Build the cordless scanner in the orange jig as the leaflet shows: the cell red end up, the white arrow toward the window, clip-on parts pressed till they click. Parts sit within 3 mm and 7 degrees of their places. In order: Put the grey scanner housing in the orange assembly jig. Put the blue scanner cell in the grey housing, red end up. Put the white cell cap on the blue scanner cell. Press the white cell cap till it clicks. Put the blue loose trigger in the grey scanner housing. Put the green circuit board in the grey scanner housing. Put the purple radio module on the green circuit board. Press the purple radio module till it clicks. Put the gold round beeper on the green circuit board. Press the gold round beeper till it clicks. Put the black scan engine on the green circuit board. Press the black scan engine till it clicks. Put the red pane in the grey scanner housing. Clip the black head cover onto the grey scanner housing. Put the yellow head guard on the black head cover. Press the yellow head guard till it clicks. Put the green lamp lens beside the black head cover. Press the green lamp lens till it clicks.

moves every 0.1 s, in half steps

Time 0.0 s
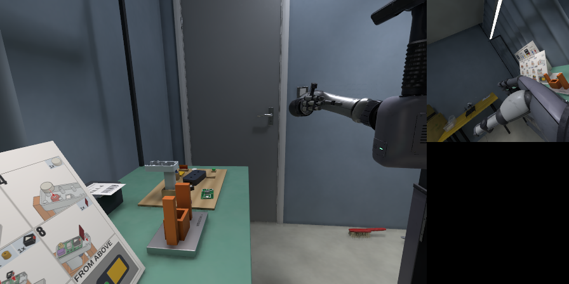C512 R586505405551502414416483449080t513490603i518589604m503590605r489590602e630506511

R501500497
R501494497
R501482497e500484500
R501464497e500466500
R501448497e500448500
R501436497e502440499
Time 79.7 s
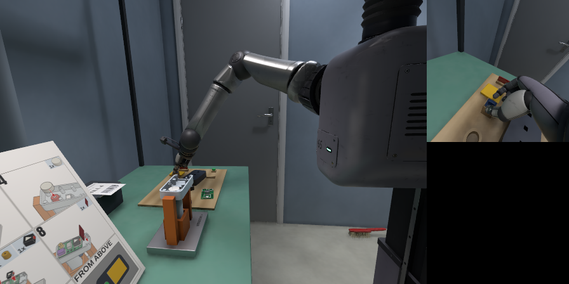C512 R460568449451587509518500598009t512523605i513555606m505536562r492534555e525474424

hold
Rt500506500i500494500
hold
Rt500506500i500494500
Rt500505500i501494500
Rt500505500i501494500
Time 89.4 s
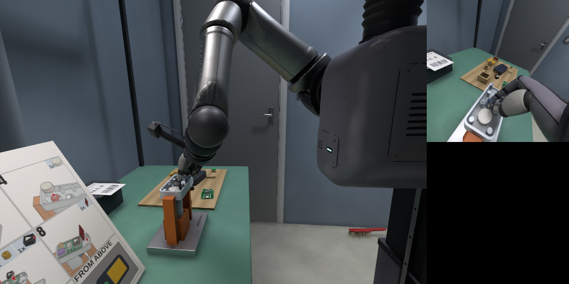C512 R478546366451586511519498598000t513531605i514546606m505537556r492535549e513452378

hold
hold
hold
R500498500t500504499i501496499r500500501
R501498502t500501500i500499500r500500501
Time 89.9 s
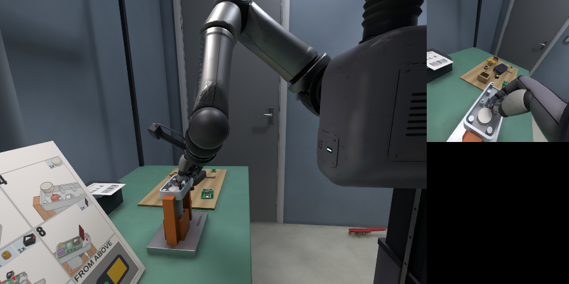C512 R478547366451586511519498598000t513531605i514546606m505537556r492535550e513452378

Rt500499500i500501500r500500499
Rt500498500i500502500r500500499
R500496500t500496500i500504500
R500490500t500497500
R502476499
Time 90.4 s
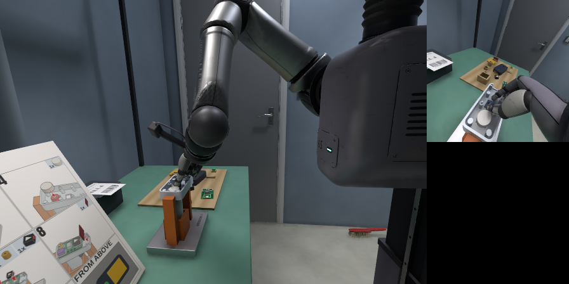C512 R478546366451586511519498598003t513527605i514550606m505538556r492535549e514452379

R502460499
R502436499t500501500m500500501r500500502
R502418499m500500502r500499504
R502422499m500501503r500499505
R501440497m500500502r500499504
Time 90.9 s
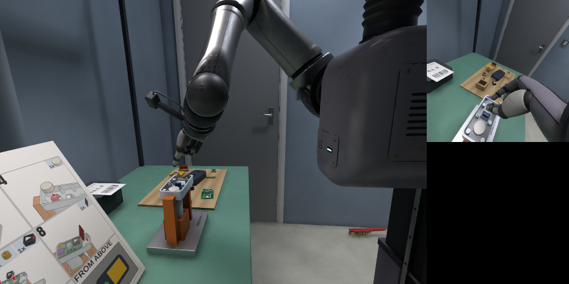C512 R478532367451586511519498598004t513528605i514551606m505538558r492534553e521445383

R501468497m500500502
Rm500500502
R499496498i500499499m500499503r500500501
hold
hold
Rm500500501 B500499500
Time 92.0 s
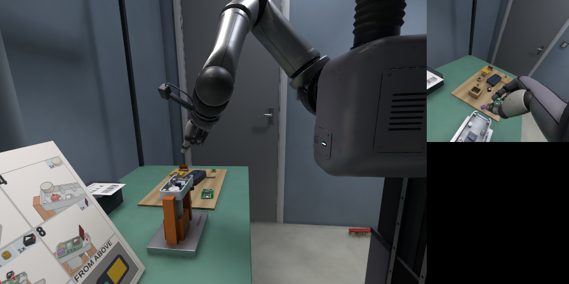C512 R483529380451586512520498598002t513528605i514550605m506537562r492534555e527444396

B490438499
B489436499
B489437499
B490441498
B491449498
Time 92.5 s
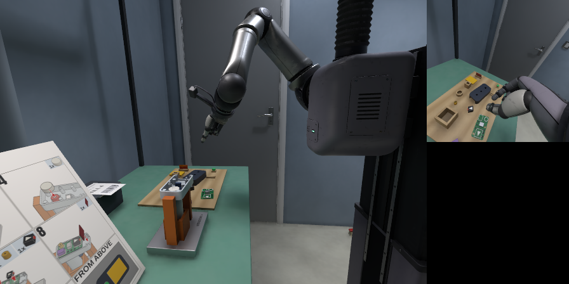C512 R493529412451586512520498598002t513528605i514550605m506537562r492534555e538444427

B493460499
B496474500
B498488500
hold
hold
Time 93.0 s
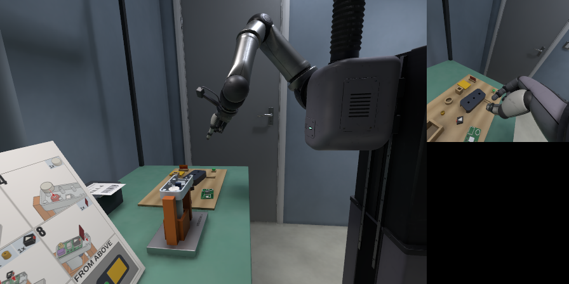C512 R496529420451586512520498598002t513528605i514550605m506537562r492534555e542444438

hold
hold
hold
hold
hold
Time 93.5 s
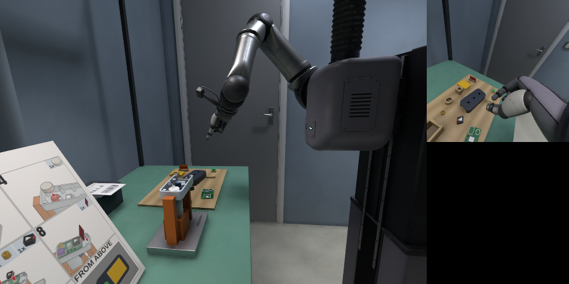C512 R496529421451586512520498598002t513528605i514550605m506537562r492534555e542444438

Ri499501500
Rt500497500i499505501
Rt500486502i499517503
Rt500473501i499530501
Rt500467498i500532497
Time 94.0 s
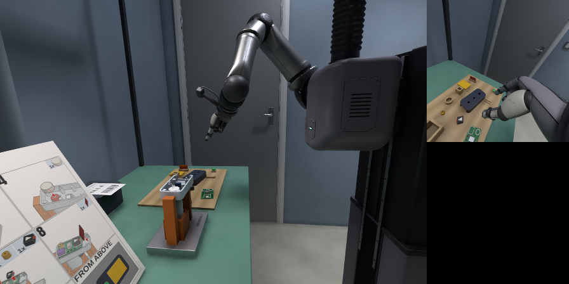C512 R496529421451586512520498598033t512509607i512573608m506537562r492534555e542444438

Rt500475497
Rt500486497i501510497
hold
hold
hold
R501490497500504500500t500503501i499497500
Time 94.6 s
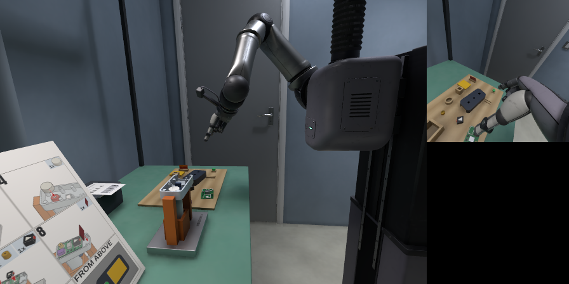C512 R496529421451586512520498598058t512490603i513585605m506537562r492534555e542444438

R500482496499508498500t500508500i499491495
R499480491499518498500t500511496i500490491
R497486488498528497500t500512491i500492488
R495496484500538496500t501512487i501492489
R494500483497544495500t501511490i501490494
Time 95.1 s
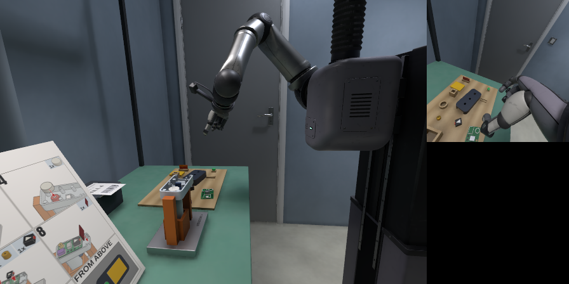C512 R496526419456587520538498593032t513508594i513568593m506537562r492534555e541444436

R494504483497546495500t500511494i501490497
R494506483497546495500t501510498i501495500
R495508484497546495500t500505499i500495500
R495510484497544495500i500497500
R495512484495544496500
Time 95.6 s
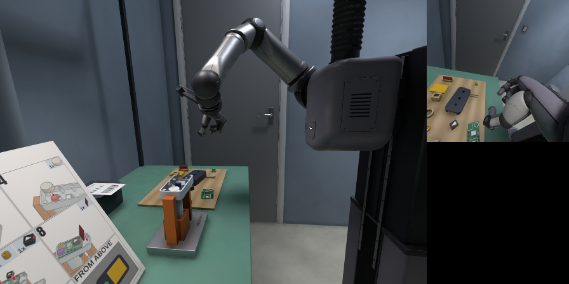C512 R495528416468590530566498575017t513518590i514559592m506537562r492534555e534449431

R493516485496546498500t500501500
R493518485496546498500t500499500i500499500
R493522485494546499500t501502500i501496499m500500499r500500499
R493526485493546497500t501500500i500499500m500499500r500501500
R494530487494546499500t501502500i500501500r500500501
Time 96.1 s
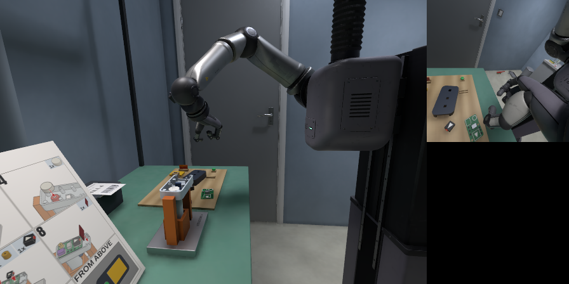C512 R494533413482592536588499547015t514519590i514557591m506536562r492534555e528456428

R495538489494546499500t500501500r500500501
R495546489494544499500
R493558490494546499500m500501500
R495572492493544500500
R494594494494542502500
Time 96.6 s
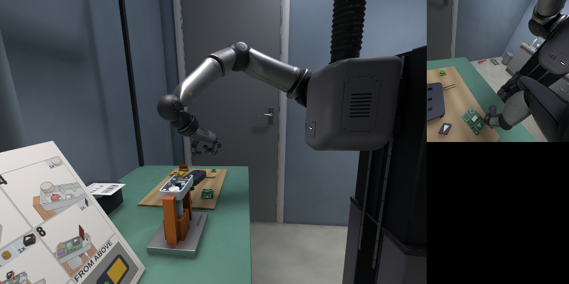C512 R493545411495593536599500515015t514520590i514559591m506537562r492534556e522467428

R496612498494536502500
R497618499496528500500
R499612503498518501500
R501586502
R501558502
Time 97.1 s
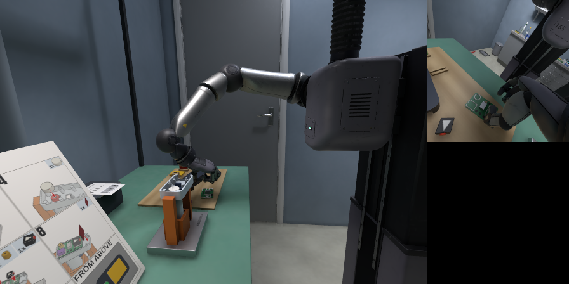C512 R492568412501594535600500499015t514520590i514559591m506537562r492534556e516483428

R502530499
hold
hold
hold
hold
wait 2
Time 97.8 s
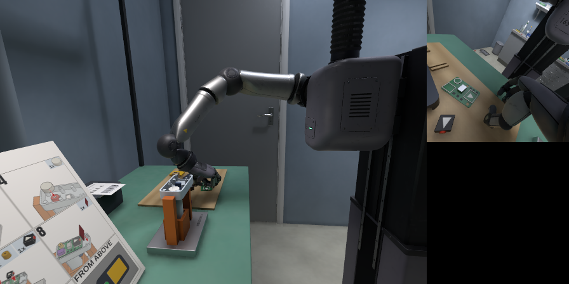C512 R492571412500594535600500499015t514520590i514559591m506537562r492534556e515486428

hold
R500498512
R500498529
R496498557499498498500
R496500574e505490537
R495498573
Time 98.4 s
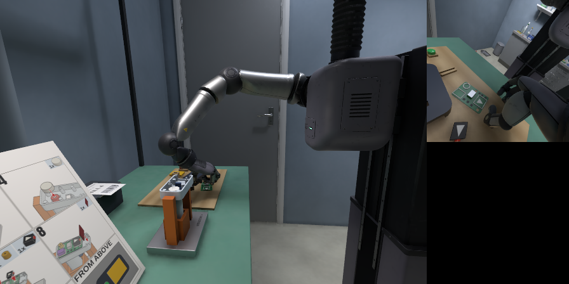C512 R491571421501594534600500500015t514520590i514559591m506537562r492534556e516484434

R497498554500498500500
R498498530
hold
hold
hold
hold
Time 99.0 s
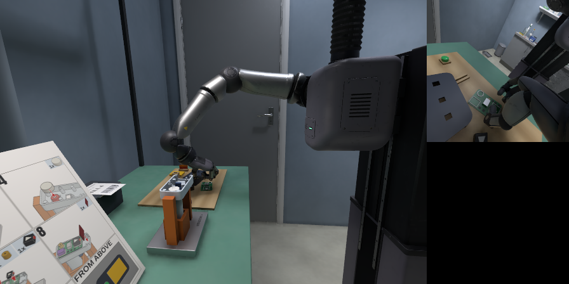C512 R491571427500594534600500500015t514520590i514559591m506537562r492534556e516484436

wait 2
R503502501
R504508502
R504518507
R505526508
R505532511
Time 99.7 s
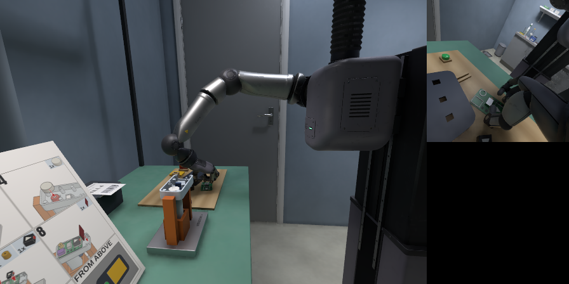C512 R491574428500594534600499500015t514520590i514559591m506537562r492534556e516486436

R505532511
R504526509
R503516508
R502508503
hold
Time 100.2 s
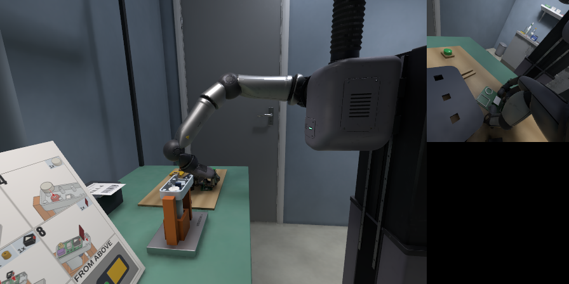C512 R492579430500594534600499500015t514520590i514559591m506537562r492534556e516489437

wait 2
Rt500505500i500495500
hold
Ri500495500
Ri500495500
Rt500501500i500495500
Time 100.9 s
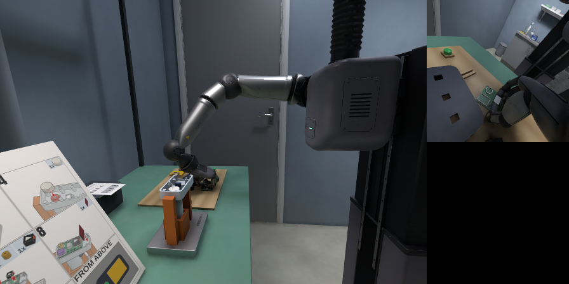C512 R492579430500594534600500500007t514525590i515553592m506537562r492534556e516489437

Rt500502500i500495500
Rt500499499i500499499
Rt500502499i500498498m500500498r500500498
Rt501504498i501497497m500500497
Rr500500497
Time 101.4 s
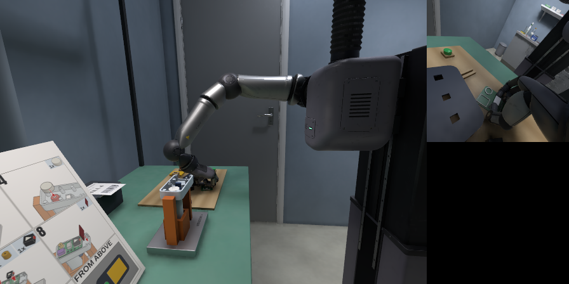C512 R492579430500594534600499500006t514525590i515550591m506537561r492534554e516489437

Rt501504499i501495499m500500497
Rr500500498
Rt500504499m500500497r500500498
Rr500500498
hold
Rm500500498r500500498
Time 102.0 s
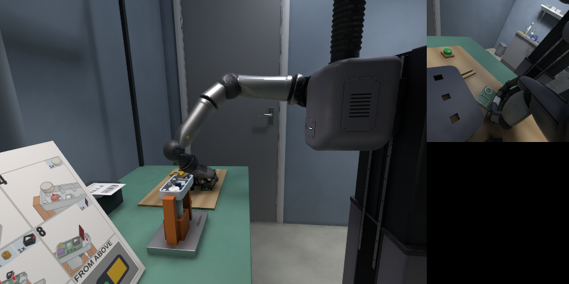C512 R492579430500594534600499500005t515525590i515550592m506537556r492534550e516489437

R502496499
R502490499
R502472499m500500498r500501498
R501444497499498503500
R499414491499490503500
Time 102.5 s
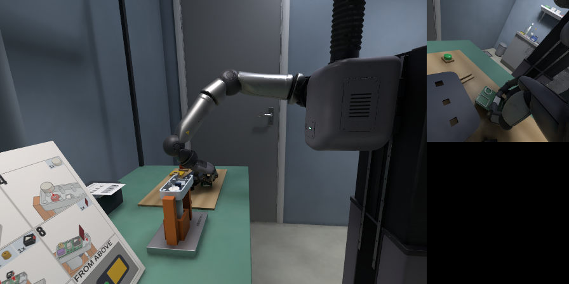C512 R491573430499594534600500501005t515525590i515550592m506537553r492535548e516486437

R498392482500480500500
R499390472502468499500i501495497m500501499r500501499
R497404466502460499500
R495424463500456500500
R495442463500454500500e516454466
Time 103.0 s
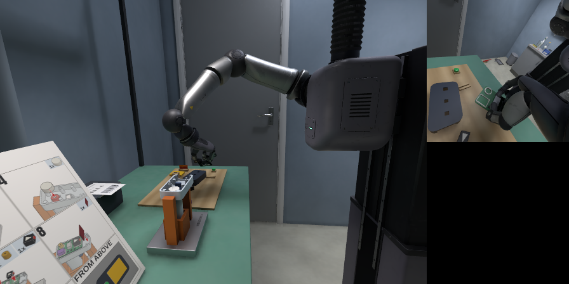C512 R490553424490594532596501527006t515525590i516550592m506538552r492536547e520471435

R494454461500454500500
R494462461502452499500
R496468460502452499500
R495472463502452499500
R495478463500454500500
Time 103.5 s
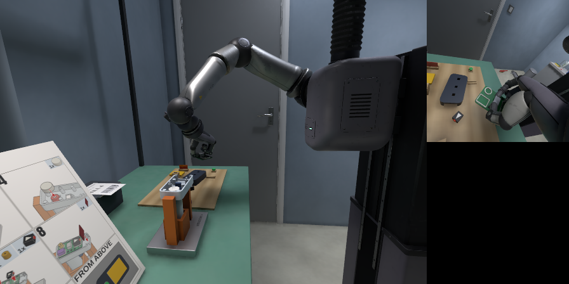C512 R488546416480594528581500559006t515525590i516550592m506538552r492536547e523464428

R495480463500454500500
R495484463500454500500
R494484461501452502500
R492488462501452502500
R493488464500452500500
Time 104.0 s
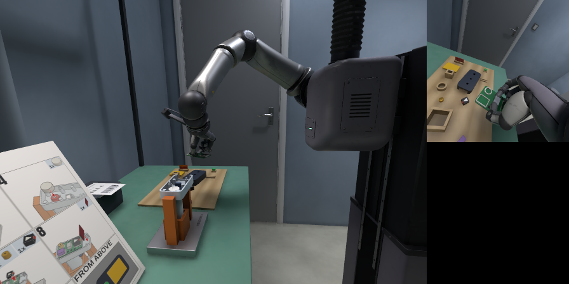C512 R486542408471594519556500583006t515525590i516550592m506538552r492536547e526460424

R493490464500454500500
R493490464500454500500
R493492464500452500500
R493492464500452500500
R495494463500452500500
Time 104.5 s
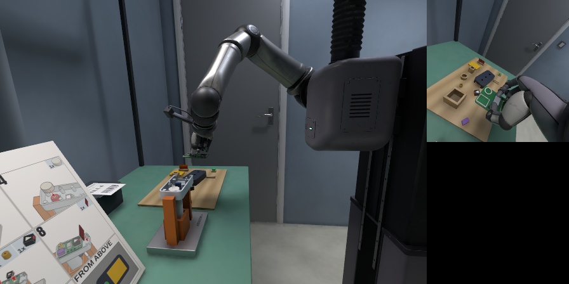C512 R485541400467594508523500597006t515525590i516550592m506538552r492536547e528457422

R493494464498454501500
R492494462498454501500
R493492464500454500500
R493492464501452502500
R493492464501452502500
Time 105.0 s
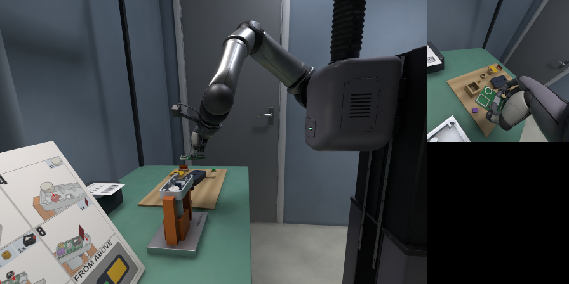C512 R483539391465594496488500599006t515525590i516550592m506538552r492536547e530454421

R491494463498452501500
R491494463500454500500
R491494463500454500500e509488503
R492492462500452500500
R493492464500452500500
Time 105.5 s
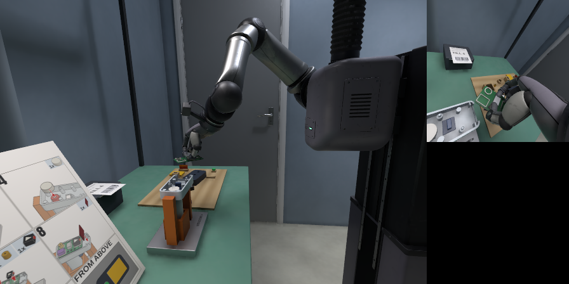C512 R481538383469594484454500589006t515525590i516550592m506538552r492536547e531452422

R493494464500452500500
R492494465498454501500
R491494463498452501500
R491492463498452501500
R491492463500452500500
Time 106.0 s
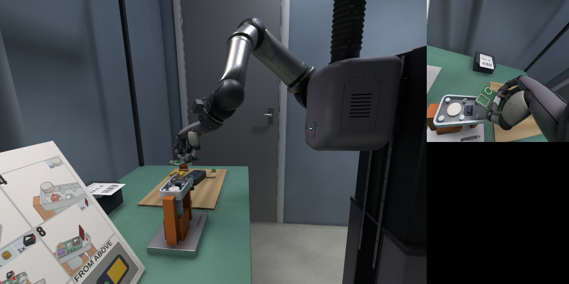C512 R479537375476594474426500567006t515525590i516550592m506538552r492536547e532451425

R491494463500454500500
R491494463500454500500
R489496462500452500500
R489498462500452500500
R489508464498454501500
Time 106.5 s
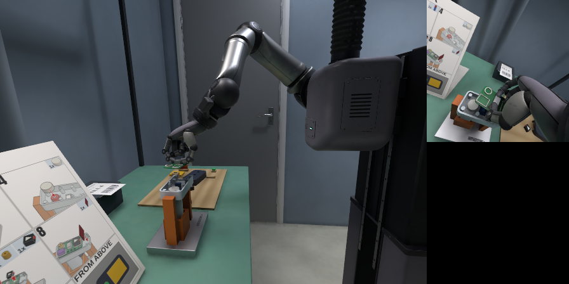C512 R477536367487594468407500537006t515525590i516550592m506538552r492536547e531453429

R491524468498458501500
R493538474498466501500
R496540483
R499532491500492500500
Rt501505499
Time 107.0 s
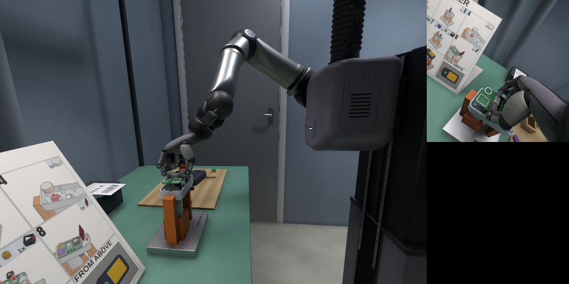C512 R476543362493593465402500520006t515525590i516550592m506538552r492536547e527458429

R502506499
hold
hold
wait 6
R500500500503498501500
R500500500504496500500
